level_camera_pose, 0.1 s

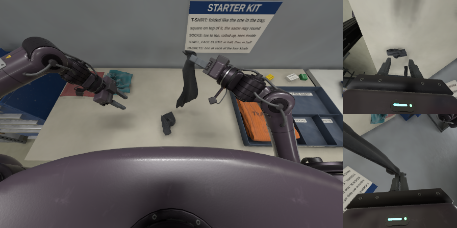R 83 282 368, -72 5 69, -53 -69 -50, 2. L -228 462 297, 44 90 1, -3 0 100, 49. Base. Head 0 63. Camera 713, 0 89 45, 100 0 0
R521571342428505569447431450002 L443615324544590501497500600049 B500500500 E500500

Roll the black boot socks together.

R522570343431506572442436450000 L443615324543590501497500600049
